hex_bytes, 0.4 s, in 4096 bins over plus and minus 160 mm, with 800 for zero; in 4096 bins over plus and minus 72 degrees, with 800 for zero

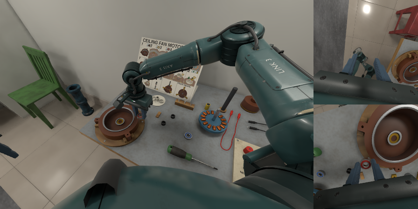R -74 414 339, 1 100 0, -89 1 45, 30. L -406 322 102, 0 100 1, 45 0 89, 46. Base. Head -18 46. Camera 505, 0 72 70, 100 0 0

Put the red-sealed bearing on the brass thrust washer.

96DBEB82A8027F47F4FFF80080080080080080093D800800800800800
